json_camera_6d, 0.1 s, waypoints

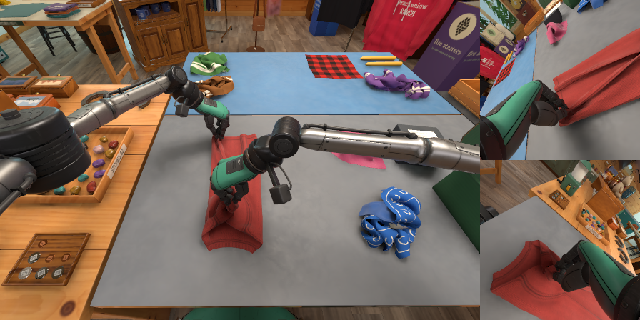R -25 98 489, 0 65 76, -100 1 -1, 0, tips 15 36 123, 21 48 125, 4 46 125, -13 47 122, -28 49 109. L -70 -86 676, 0 64 77, -98 14 -11, 0, tips 17 -41 125, 23 -54 127, 3 -46 124, -12 -47 122, -27 -49 109. Base. Head 0 43. Camera 498, 0 -65 -76
{"right": {"position": [-0.025, 0.098, 0.489], "rotation": [0.014, 0.762, -0.647, -1.000, 0.010, -0.011], "gripper": 0.000, "thumb": [0.015, 0.036, 0.123], "index": [0.021, 0.048, 0.125], "middle": [0.004, 0.046, 0.125], "ring": [-0.013, 0.047, 0.122], "little": [-0.028, 0.049, 0.109]}, "left": {"position": [-0.070, -0.086, 0.676], "rotation": [0.182, 0.753, -0.632, -0.983, 0.143, -0.114], "gripper": 0.000, "thumb": [0.017, -0.041, 0.125], "index": [0.023, -0.054, 0.127], "middle": [0.003, -0.046, 0.124], "ring": [-0.012, -0.047, 0.122], "little": [-0.027, -0.049, 0.109]}, "base": [0.000, 0.000, 0.000], "head": [-0.001, 0.749]}

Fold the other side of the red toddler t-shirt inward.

{"right": {"position": [-0.039, 0.091, 0.481], "rotation": [0.014, 0.761, -0.649, -1.000, 0.012, -0.007], "gripper": 0.000, "thumb": [0.021, 0.074, 0.101], "index": [0.018, 0.026, 0.113], "middle": [0.005, 0.035, 0.118], "ring": [-0.013, 0.048, 0.122], "little": [-0.028, 0.050, 0.109]}, "left": {"position": [-0.073, -0.088, 0.673], "rotation": [0.190, 0.747, -0.637, -0.982, 0.148, -0.120], "gripper": 0.000, "thumb": [0.021, -0.083, 0.098], "index": [0.018, -0.025, 0.112], "middle": [0.005, -0.038, 0.119], "ring": [-0.012, -0.047, 0.122], "little": [-0.027, -0.049, 0.109]}, "base": [0.000, 0.000, 0.000], "head": [-0.008, 0.749]}
